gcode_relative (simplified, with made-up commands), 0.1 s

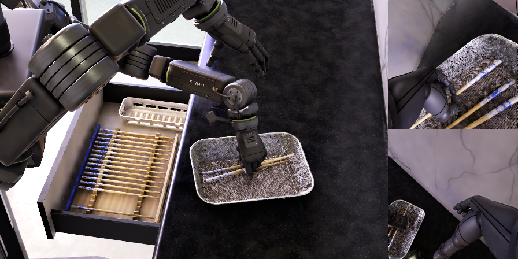R 509 -34 659, -1 0 -100, 98 -17 -1, 81, tips 13 -10 103, 18 89 104, 3 90 105, -11 90 102, -24 88 86. L 569 56 237, 0 0 -100, -27 96 0, 0, tips 15 -32 90, 16 -46 92, 6 -36 54, -8 -34 49, -18 -33 44. Base. Camera 371 -892 1362, 5 70 -71, 100 -6 1

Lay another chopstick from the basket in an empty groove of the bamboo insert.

T2 G91 G1 X-3.5 Y1.0 Z12.7
T2 M100 (middle) 0.0 -1.0 -1.0
T2 M100 (ring) 0.1 -0.9 -1.2
